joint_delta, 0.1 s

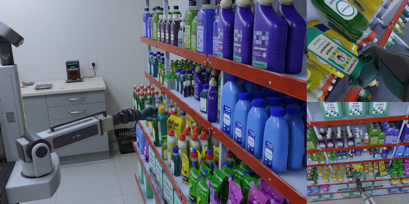R joints -27 92 59 -72 -22 -16, 757 240 228, 86 -51 -7, 51 86 -3, 62, tips 16 8 123, 22 86 123, 4 83 123, -12 82 120, -28 80 107. Torso joints 513. Base. Camera 313 -1483 832, 22 94 -27, 97 -23 -4

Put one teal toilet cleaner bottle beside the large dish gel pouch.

R498466499424506584485t497531493i499483500m500489498r500495500l500500500 B500500500
